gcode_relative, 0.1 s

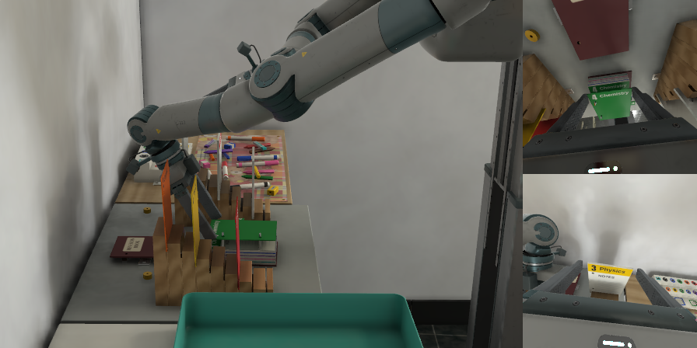R 628 -189 260, 88 0 -48, -1 -100 0, 128. L 565 4 72, -51 3 -86, -5 -100 -1, 104. Base. Camera 477 1567 760, -1 -94 -34, -100 1 1

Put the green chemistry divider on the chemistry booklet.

T2 G91 G1 X-0.5 Y-0.2 Z-2.3 A0.0 B-0.2 C0.0 S95.8
